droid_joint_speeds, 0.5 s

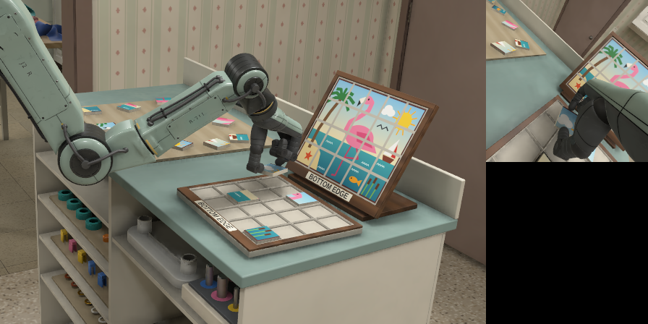R joints -5 22 102 20 -92 -28, 651 140 58, -1 1 -100, 77 64 0, 27, tips 23 25 129, 22 87 131, 8 55 76, -14 52 68. Torso joints 638. Base. Camera 377 -1286 611, 14 93 -35, 99 -12 7

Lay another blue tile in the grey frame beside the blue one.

[0.30, 0.18, -0.37, -0.09, 0.24, 0.09, 0.90, 0.000, 0.000, 0.000, 0.000, 0.000, 0.000, 0.000, 0.000, 0.000, 0.000, 0.000, 0.000, 0.000, 0.000, 0.000, 0.000]
